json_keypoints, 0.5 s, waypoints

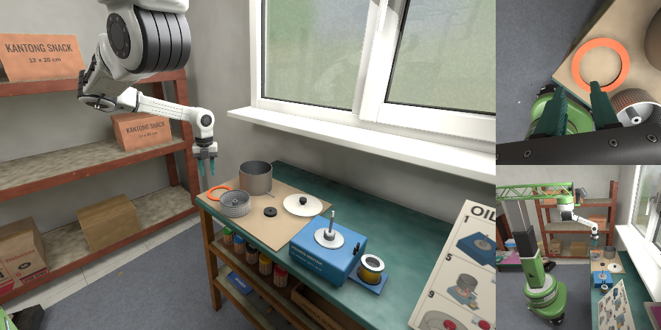R 621 267 116, 0 0 -100, 74 -67 0, 33. Base. Camera 91 -445 562, 66 61 -43, 67 -74 -2
{"arm": {"points": [621.7, 267.5, 236.2, 602.0, 285.0, 116.2, 640.9, 249.5, 116.2]}, "base": [0.0, 0.0, 0.000]}

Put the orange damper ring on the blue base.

{"arm": {"points": [615.5, 266.4, 141.3, 596.0, 284.3, 21.4, 634.9, 248.8, 21.3]}, "base": [0.0, 0.1, 0.000]}
